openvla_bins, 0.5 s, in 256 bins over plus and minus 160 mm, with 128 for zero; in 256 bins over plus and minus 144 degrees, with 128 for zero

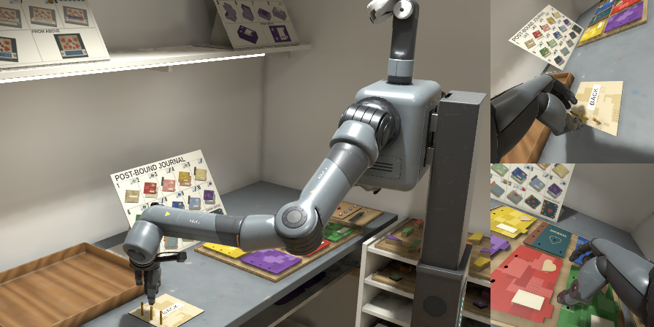R 239 190 2039, -22 97 7, -69 -21 69, 46, tips 17 4 124, 27 88 125, 6 44 75, -13 40 67. L -233 325 1495, -4 95 32, 14 32 -94, 29, tips 17 -24 124, 26 -70 125, 6 -70 125, -13 -40 67. Base. Camera 806, 3 -96 -27

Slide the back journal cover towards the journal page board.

128 128 128 128 128 128 121 128 128 128 128 128 128 128 128 128 128 128 128 128 143 134 128 128 128 79 128 128 128 128 128 128 128 128 128 128 128 128 128 128 128
